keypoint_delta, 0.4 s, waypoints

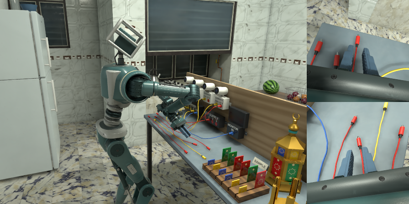R 227 609 1284, 61 62 -49, -63 0 -77, 21. L 59 610 1770, -29 61 74, 93 -1 37, 21. Base. Camera 663, 0 29 96, 100 0 0

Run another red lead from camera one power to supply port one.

R527520473501500504503501503 L488520536497502498497501498
